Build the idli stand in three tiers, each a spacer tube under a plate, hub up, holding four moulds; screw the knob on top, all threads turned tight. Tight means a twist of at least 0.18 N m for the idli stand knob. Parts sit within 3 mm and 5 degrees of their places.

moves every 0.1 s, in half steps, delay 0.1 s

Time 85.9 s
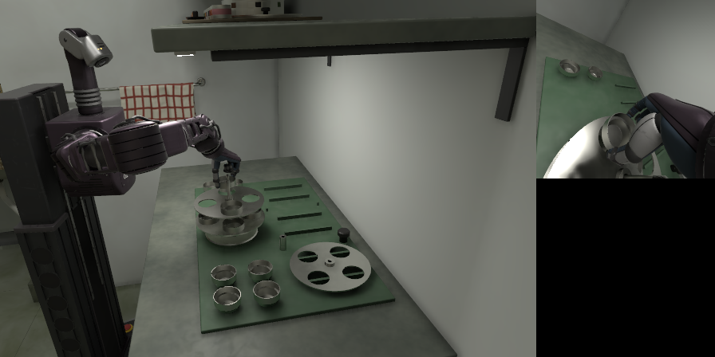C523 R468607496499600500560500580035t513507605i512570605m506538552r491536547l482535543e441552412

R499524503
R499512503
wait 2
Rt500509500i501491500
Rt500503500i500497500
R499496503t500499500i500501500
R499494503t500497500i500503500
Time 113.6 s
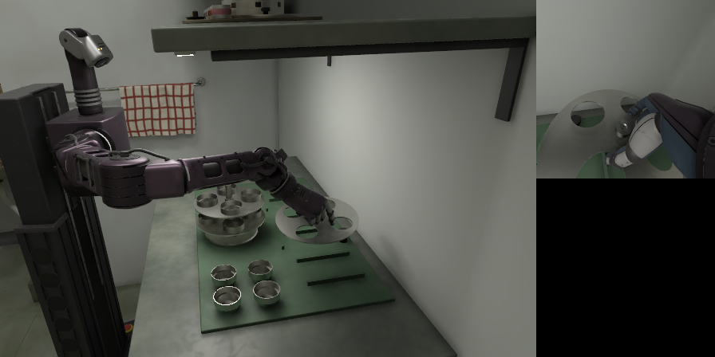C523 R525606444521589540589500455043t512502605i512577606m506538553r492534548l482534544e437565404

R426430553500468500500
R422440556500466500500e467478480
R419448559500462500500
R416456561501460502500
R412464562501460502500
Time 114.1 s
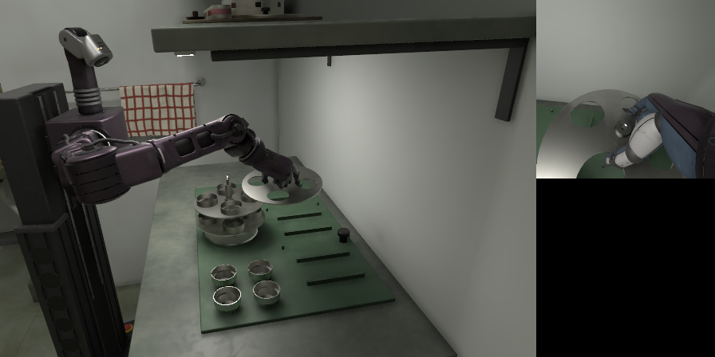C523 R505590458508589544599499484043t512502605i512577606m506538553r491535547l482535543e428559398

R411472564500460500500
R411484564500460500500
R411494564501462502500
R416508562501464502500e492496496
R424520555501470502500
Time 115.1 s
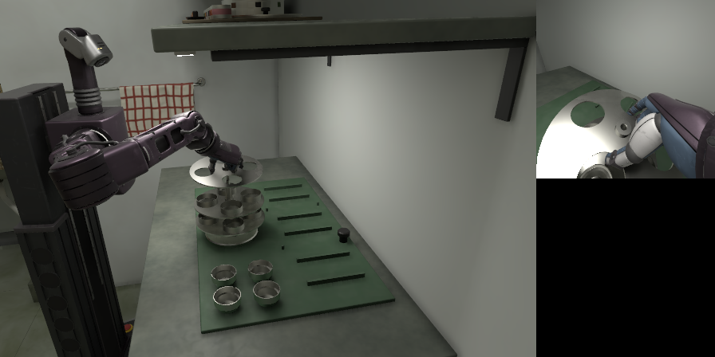C523 R471592481486589543595500531043t512502605i512577606m506538553r491535547l482535543e423560396

hold
R499502503497500499500
R499506503493500498500
R499508504490502497500
R501508504492502496500
R501510504494500496500
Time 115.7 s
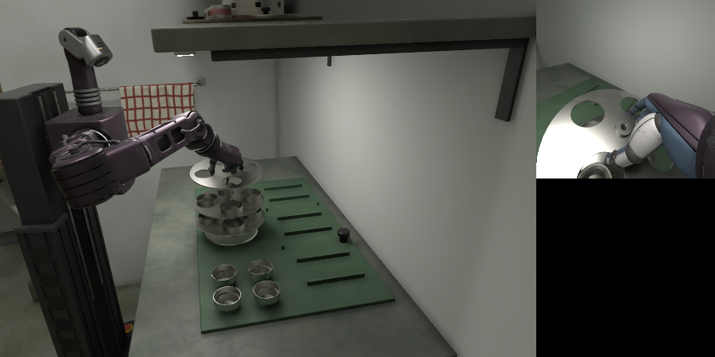C523 R471593481487591540595500531043t512502605i512577606m506538553r491535547l482535543e424559396

R499512503495500498500
R499510503
R499510503
R499508503
hold
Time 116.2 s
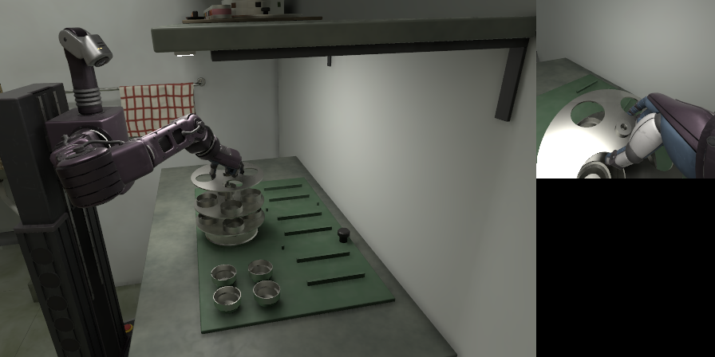C523 R472596482489592537595499531043t512502605i512577606m506538553r491535547l482535543e426560397

hold
hold
R498510501
R498522501
R498526501
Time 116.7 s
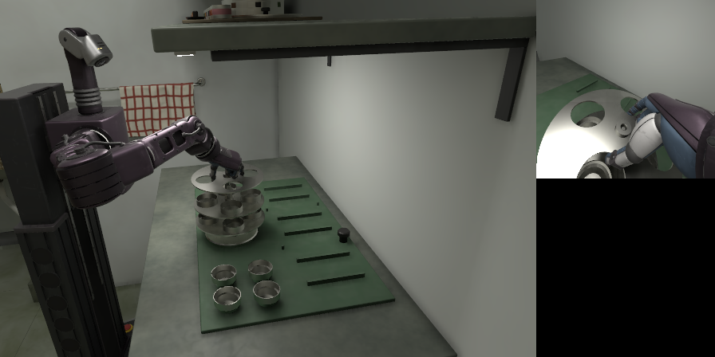C523 R472597482489592537595499531043t512502605i512577606m506538553r491535547l482535543e426560397

R498520501
R496510501
hold
R499500503
hold
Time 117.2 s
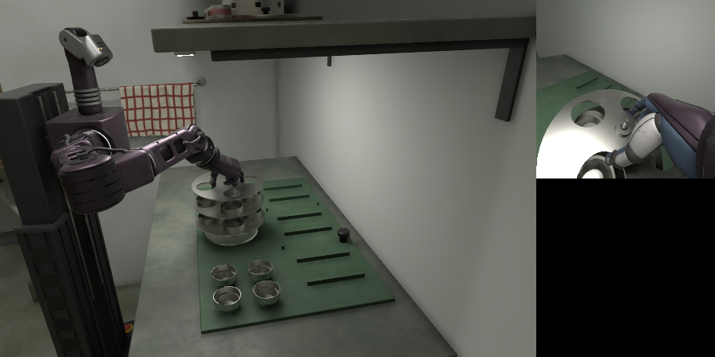C523 R472602481489592537595499531043t512502605i512577606m506538553r491535547l482535543e426562396

Rt501508501i501492501r500501499
Rt500503500i500497500r500501500
R499496503t500499500i500501500r500499500
Rt500497500i500503500r500499500
R498494501t500495500i500505500
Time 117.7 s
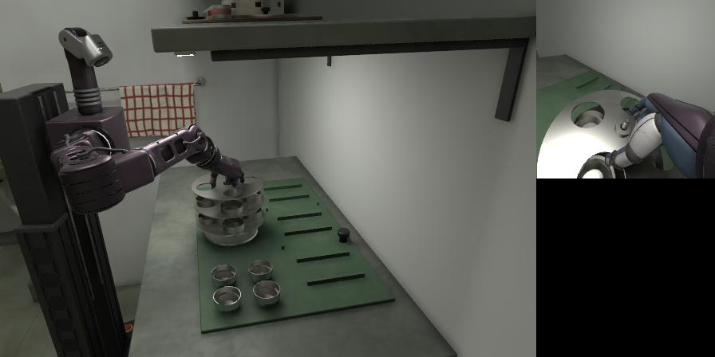C523 R472602481489592537595499531044t512501605i512578606m506538553r491536547l482535543e426562396

R499482498t500493500i500506500m500499504r500500503l500500502
R504470492t500495500i500503500m500499506r500499503l500499503
R515470465498498501500t501498500m500499507r500499506l500498505
R527478435495494498500m500500505
R538486405490490495500m500500504l500500502
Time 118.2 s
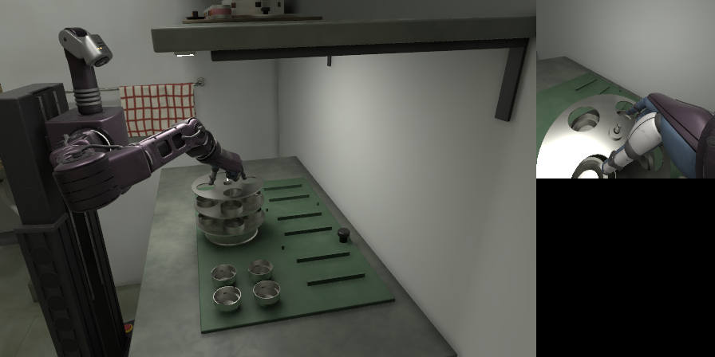C523 R473597478489592536595500531054t512494604i512584605m506536558r492534551l482534546e423561395

R541498391483486495500r500500502l501500501
R541520389478480491500r500500502l501500501e469512486
R538542395474474488500
R536562400474474488500l500500501
R533576403479478489500l500500501
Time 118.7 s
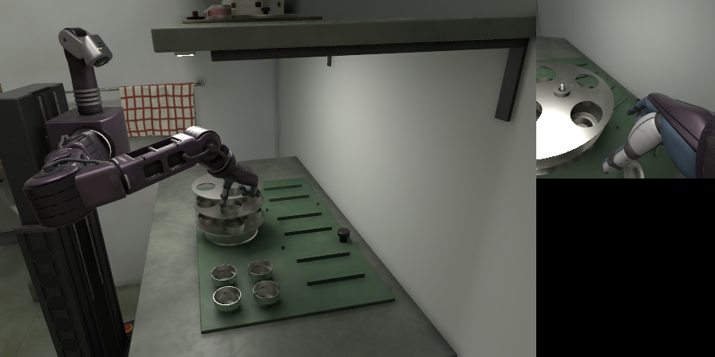C523 R484600450490597521589499545053t513494605i512584605m506536562r492534555l482533549e414565390

R533580405481482490500
R533578405483484489500
R534574407486488490500
R534570411488490491500
R526556431492492495500
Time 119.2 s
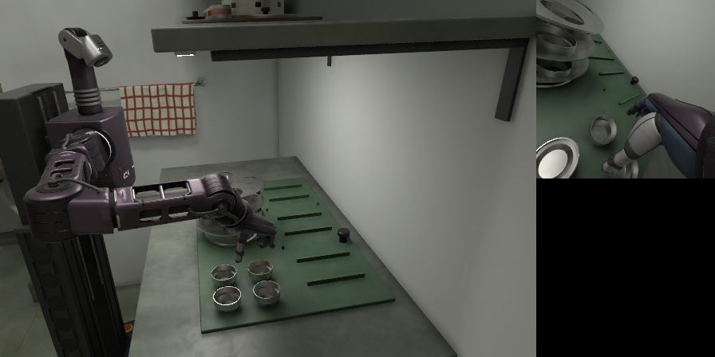C523 R493620423497600505581500559053t513494605i512584605m506536562r492534555l482533550e413572389

R516540456494494496500
R508520480
R501506496
hold
R499498503
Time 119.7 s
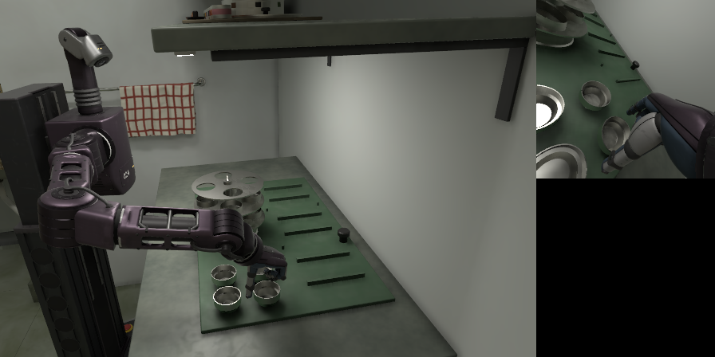C523 R497630412500600501578500563054t513494605i512584605m506536562r492534555l482533550e416574390

R501500502t500505500i501496500
R501516504t500511500i501489500e506498500
R499530504t500511500
R499522504t500509499i500490499
R499508503t500501500i500498500
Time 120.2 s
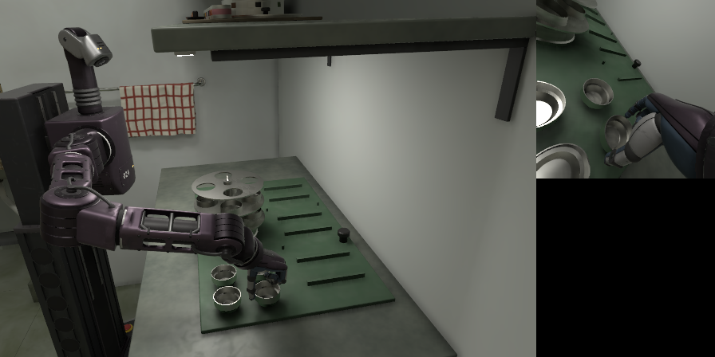C523 R497633412500600500578500563040t513504605i513574606m506536562r492534555l482533550e417574391

Rt500506500i500493500m500500498r500500499l500500499
Rt500512500i500489500m500500497r500500497l501500498
hold
Rt501512499i501488499m500500497l501500498
R499496503t501512499m500500497r500500498l501500498
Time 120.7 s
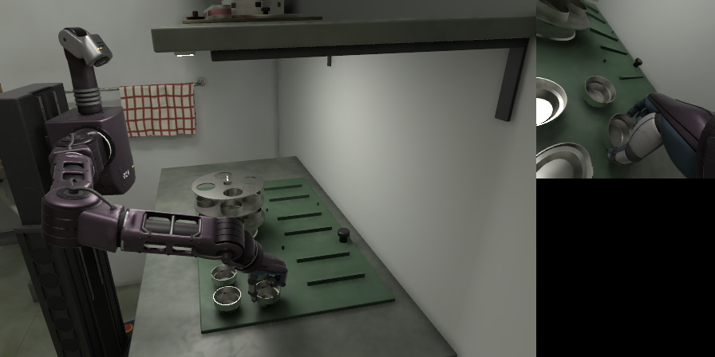C523 R497634412500600500578500563034t513507605i512571605m506536559r492534553l483533548e417575391

R499478503r500500498
R496456508497500499500t500512499i501488499m500500497r500500498l500500498
R491428522
R484408538500498500500m500500497r500500498l500500498
R477400555500496500500
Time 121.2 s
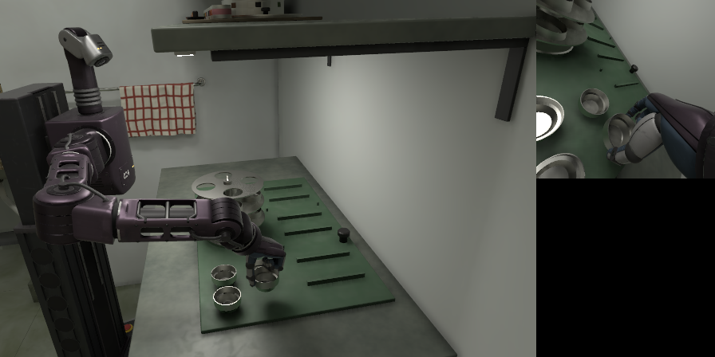C523 R496623415500600499578500563034t513507605i513570605m506536555r492533551l482533545e415573390

R475404565500496500500
R471406572500494500500m500501499r500501498l500501499
R469414579501494502500e506474504
R468424586501494502500e509466507
R465432591501494502500e514468510
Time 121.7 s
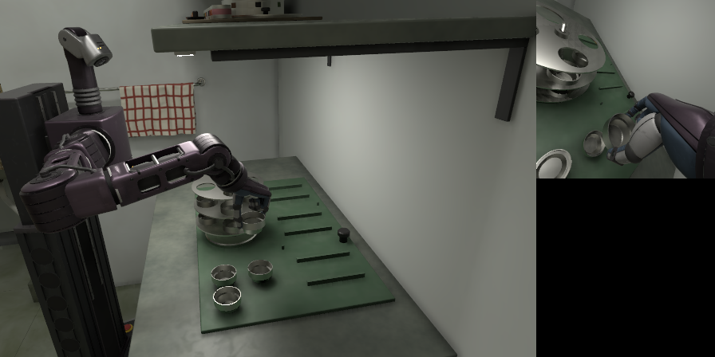C523 R489599433500600499575500566035t513507605i513570605m506537553r492534548l482534544e413567390

R463444598500492500500
R461458604500492500500
R462480605502492499500
R462500599503494501500
R472518574501496502500
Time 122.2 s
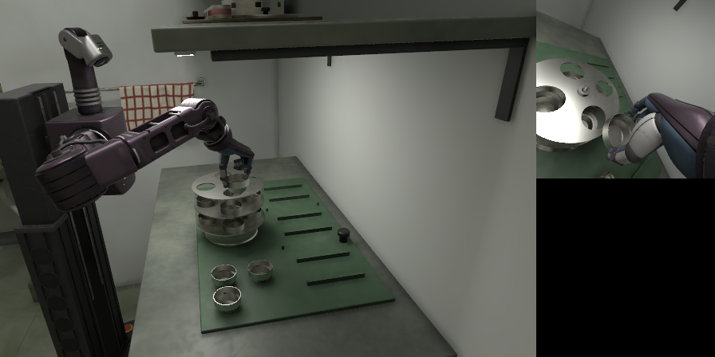C523 R479588459501600499571500571035t513507605i513570605m506537553r492534548l482534543e419559394

R483522547
R491516522502498499500
hold
hold
hold
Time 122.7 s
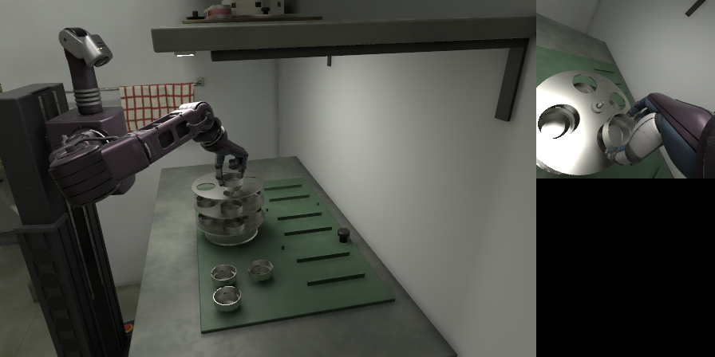C523 R476592468501600500569500572035t513507605i513570605m506537553r492534548l482534543e424558396

R501514502e498498501
R499528504
R499530503
R499526503
R499514503
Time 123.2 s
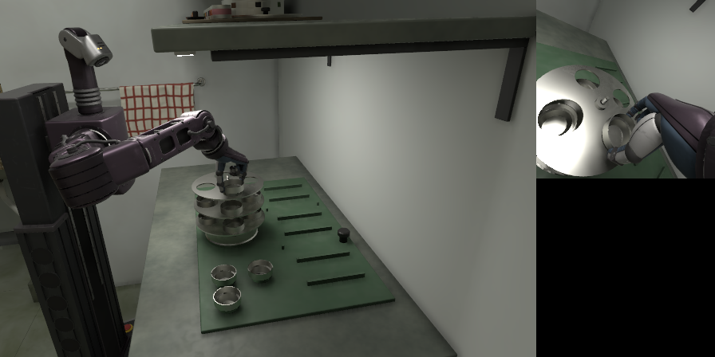C523 R476597468500600500569500572035t513507605i513570605m506537553r492534548l482534543e423559396

R499504503
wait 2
Rt500506500i500494500
R499498503t500501500i500499500
R499496503t500498500i500502500
R501494502t500496500i500504500
R501484497t500490500i500511500m500499502r500500502l500500501
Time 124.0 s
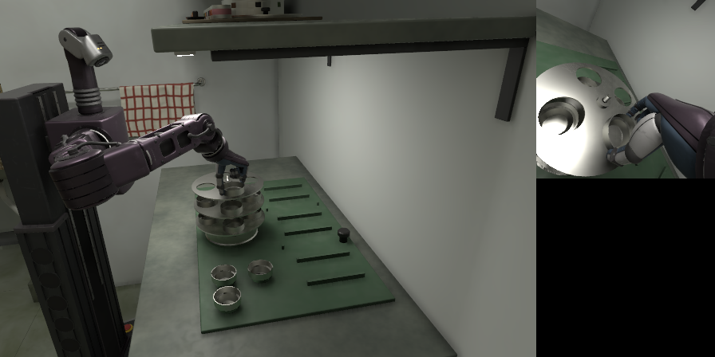C523 R476598468500600500569500572037t513505605i513572605m506537553r492534548l482534543e423560396

R506474487t500490500i500511500m500500505l500499503
R522480456498500501500t500493500i500507500m500499506r500500504
R538494424t500498500m500499506l500499505
R548520404i500499500m500500505
R550544397499498498500r500500502
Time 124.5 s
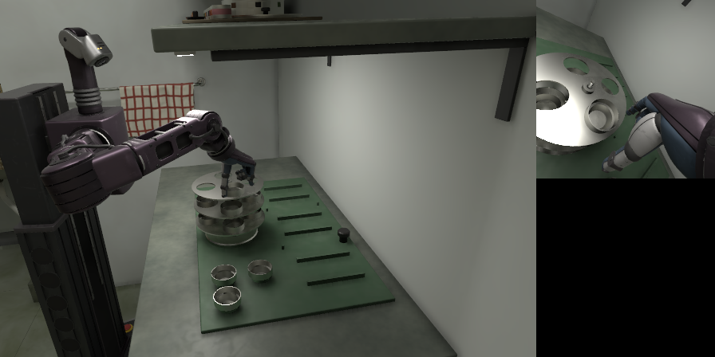C523 R482595456500600500569500572052t513495605i513583606m506536560r492534552l482533548e421561394

R545570407497496497500
R538592422497494499500r500500502
R527608441498488501500e499526498
R517614458500484500500r500500502
R508592474500486500500
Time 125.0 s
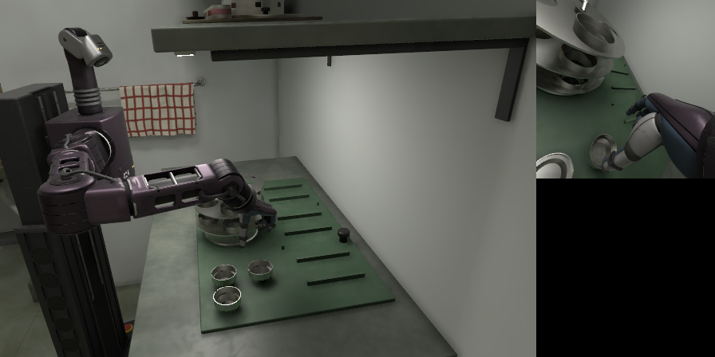C523 R492617435500600499564501577052t513496605i513582605m506537562r492534554l482533549e418569391

R502566487500490500500
R501534496
R498510501
hold
hold
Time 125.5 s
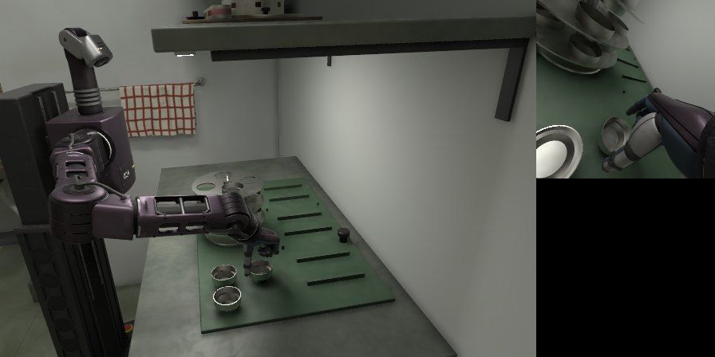C523 R493630431500600500559500581052t513496605i513582605m506537562r492534555l482533549e419573392

R501516502t500505500i500495500
R501530504500498500500t500511500i500489500
R501524504t500511500i500489500
Rt500507500i500495500
Rt500503500i500496500
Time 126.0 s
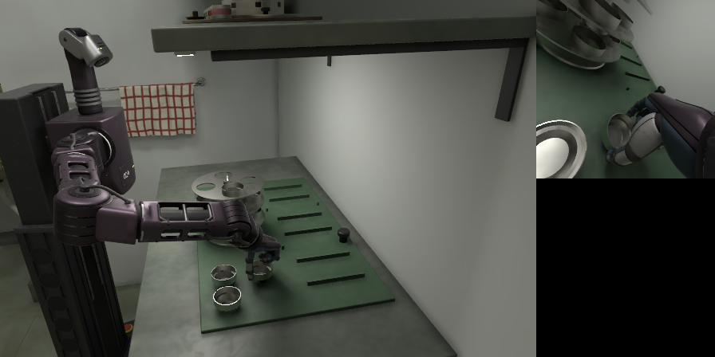C523 R494634432500600500559500581037t513505605i513572606m506537562r492534555l482533549e420575393

Rt500507500i500492500m500500498r500500498l501501498
Rt501510499i501488499m500500497
Ri501490499r500500497
R499494503t501512499i501488499m500500497l500500498
R498476501t501514499i501488499m500500497r500500498
R494452502500502500500t500514499r500500498l500500498
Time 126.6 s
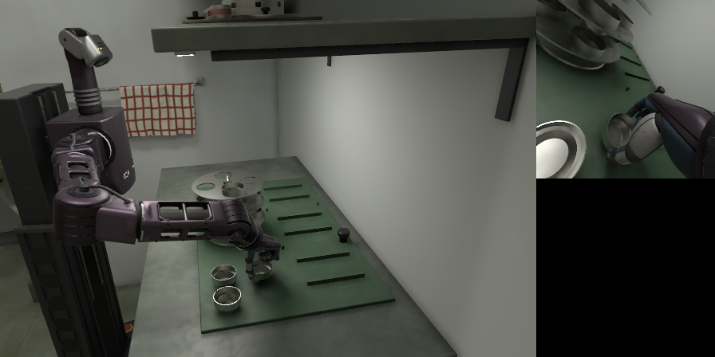C523 R493633432500600500559500581034t513507604i513570605m506537558r492534552l482534547e420575393

R479424506m500500497r500500498l500500498
R463402509500500500500
R442398517500498500500i501487499m500500498r500500498l500501498
R426404525500496500500m500500498r500500498
R417414535
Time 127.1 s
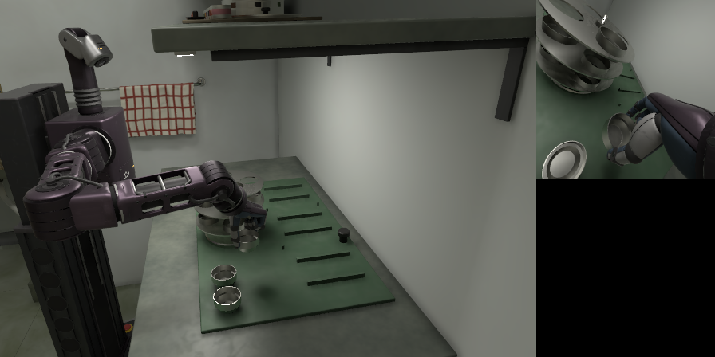C523 R484611434500600500559500581034t512507604i513570605m506537555r492534550l482534544e413571389

R416422545501496502500
R417428558501494502500t501514499m500501499r499501499l500501499
R421436569501494502500
R431444585501494502500e506476504
R445450599501494502500
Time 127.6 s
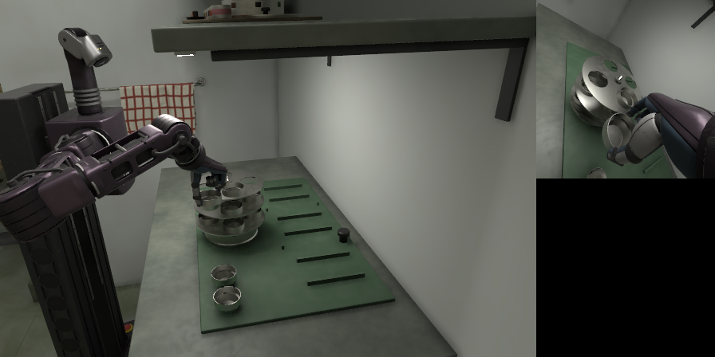C523 R463592448501600500556500583035t512507604i513570605m506538553r491535548l482535543e404568387

R464458611501492502500r500501499
R484470621501492502500
R507484623501494502500
R523496621503494501500e597448567
R537512614502494499500e590458572
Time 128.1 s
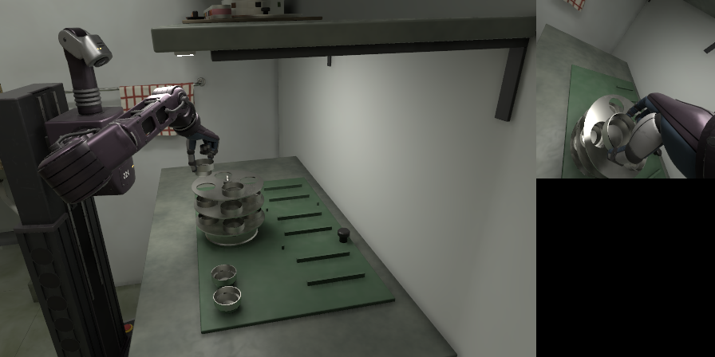C523 R458584477500600499551501586035t512507604i513570605m506538553r491536547l482535543e421556395

R543526599502496499500e579474571
R536536570
R523536539
R511524517
Rt502514499r500501500
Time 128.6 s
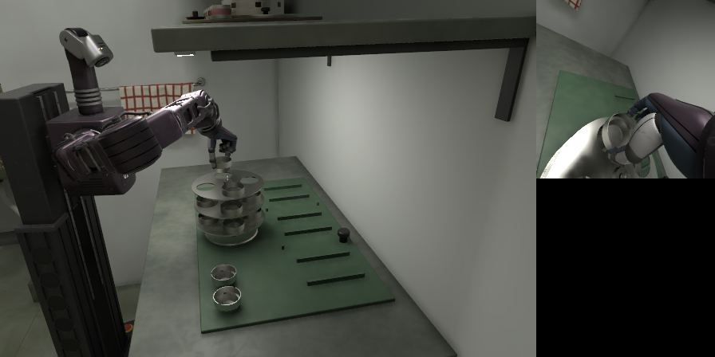C523 R466591496500600500549500587035t512507604i513570605m506538553r491536547l482535543e439550410

hold
hold
R499516503
R499530504
R501532504
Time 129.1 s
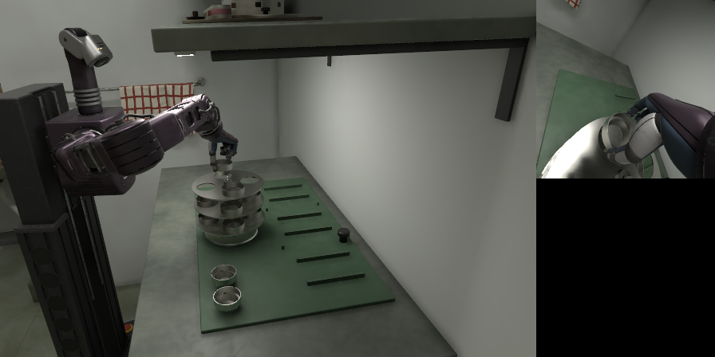C523 R467594496500600500549500587035t513507604i513570605m506538553r492536547l482535543e440551411

R499526503
R498514501
R498506501
hold
hold
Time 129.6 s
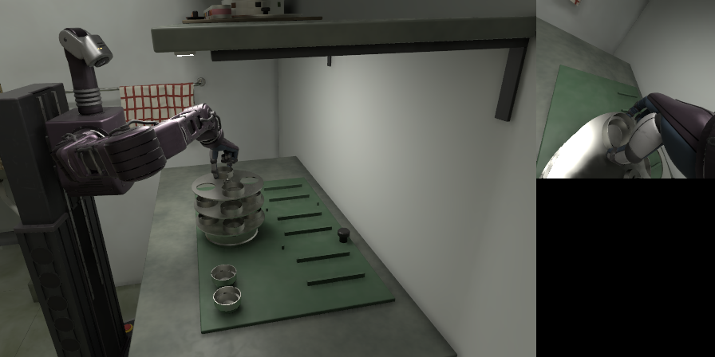C523 R467598496500600500549500587035t513507604i513570605m506538553r492536547l482535543e441554411

R499498503t501510499i500491499
R499496503t500503500i500497500
R499496503t500499500i500501500
R499494503t500497500i501503500
R500478500t500495500i500505500
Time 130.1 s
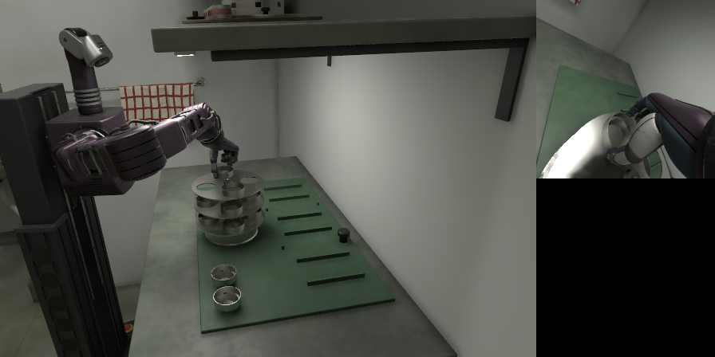C523 R467598496500600500549500587037t513506604i513572605m506538553r492536547l482535543e441554411

R505462490t500488500i500512500m500499504r500498502l500499503
R522456462t500491500i500510500m500500505r500499502l500499502
R540462430500502500500t500495500i500505500m500500505r500498505l501498505
R547478406500504500500m500500505r500499503l500499502e454514455
R545496394498506501500t499501500m500499504l501498503
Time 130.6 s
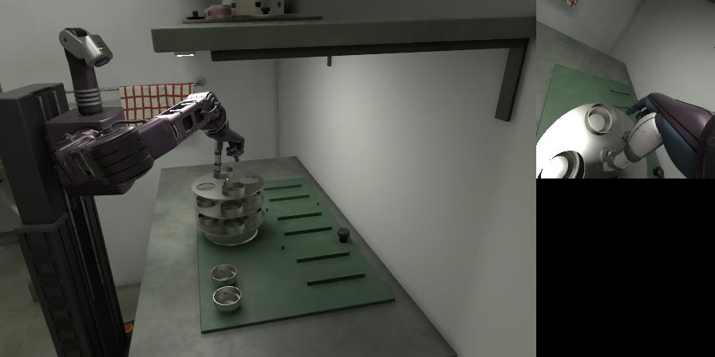C523 R473589486500600501549499587053t513495605i513583605m506537558r492534551l482534546e436554406

R539510390498506501500m500499504r500500502l500499502
R532520388l500500503
R524530389499504498500l500500502
R515538390497506499500r500500502
R509544390498506501500
